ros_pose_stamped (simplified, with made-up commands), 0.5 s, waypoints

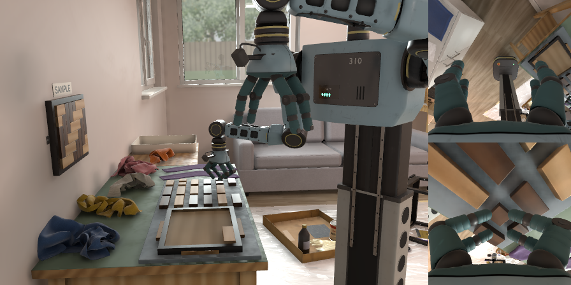R 89 -556 34, -1 0 -100, 8 -100 0, 21, tips 19 -18 109, 19 19 109, -19 19 109, -19 -19 109. L 560 109 396, 0 0 -100, 0 -100 0, 112, tips 19 66 131, 19 -66 131, -19 -66 131, -19 66 131. Camera 1074 537 491, -65 -74 -20, -75 66 -2
right_pose: {position: {x: 0.0886, y: -0.5564, z: 0.0339}, orientation: {x: -0.999, y: -0.038, z: 0.003, w: 0.000}}
right_gripper: {position: 0.0210}
right_thumb: {thumb_x: 0.0186, thumb_y: -0.0180, thumb_z: 0.1088}
right_index: {index_x: 0.0186, index_y: 0.0192, index_z: 0.1085}
right_middle: {middle_x: -0.0186, middle_y: 0.0191, middle_z: 0.1085}
right_ring: {ring_x: -0.0186, ring_y: -0.0188, ring_z: 0.1085}
left_pose: {position: {x: 0.5601, y: 0.1086, z: 0.3962}, orientation: {x: -1.000, y: 0.000, z: 0.001, w: 0.001}}
left_gripper: {position: 0.1117}
left_thumb: {thumb_x: 0.0186, thumb_y: 0.0661, thumb_z: 0.1310}
left_index: {index_x: 0.0186, index_y: -0.0661, index_z: 0.1310}
left_middle: {middle_x: -0.0186, middle_y: -0.0661, middle_z: 0.1310}
left_ring: {ring_x: -0.0186, ring_y: 0.0662, ring_z: 0.1310}

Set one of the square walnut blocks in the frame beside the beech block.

right_pose: {position: {x: 0.0890, y: -0.5561, z: 0.0145}, orientation: {x: -0.999, y: -0.036, z: 0.002, w: 0.000}}
right_gripper: {position: 0.0101}
right_thumb: {thumb_x: 0.0186, thumb_y: -0.0144, thumb_z: 0.1076}
right_index: {index_x: 0.0186, index_y: 0.0141, index_z: 0.1069}
right_middle: {middle_x: -0.0186, middle_y: 0.0140, middle_z: 0.1069}
right_ring: {ring_x: -0.0186, ring_y: -0.0137, ring_z: 0.1069}
left_pose: {position: {x: 0.5602, y: 0.1087, z: 0.3962}, orientation: {x: -1.000, y: -0.008, z: 0.001, w: 0.000}}
